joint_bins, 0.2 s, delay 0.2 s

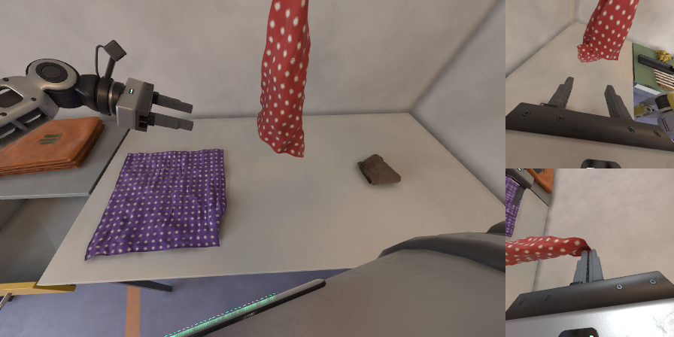R joints 107 67 -50 114 92 -68 -64, 436 -213 1436, 82 50 -27, 23 14 96, 2. L joints 76 40 -76 88 133 -56 -63, 486 21 1103, -6 -89 -45, -100 6 0, 58. Torso joints 476. Base. Head -17 52. Camera 112 -22 1342, 59 -18 -78, -30 -96 0

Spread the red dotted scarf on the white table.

117 133 133 122 155 135 98 7 125 123 130 123 130 123 120 134 128 128 128 128 128 128
